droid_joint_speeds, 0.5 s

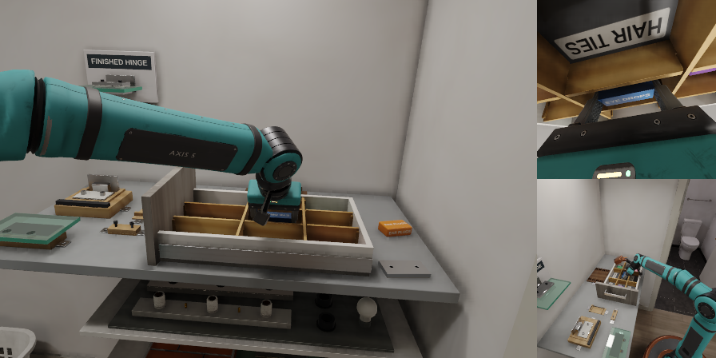R joints 45 -1 106 29 56 -61, 590 -404 49, 54 3 -84, -5 100 0, 79. Base. Camera -139 -471 398, 94 11 -32, 13 -99 3

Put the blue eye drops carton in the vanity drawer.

[0.00, 0.01, 0.04, 0.02, -0.04, -0.03, 0.30, 0.000, 0.000, 0.000]
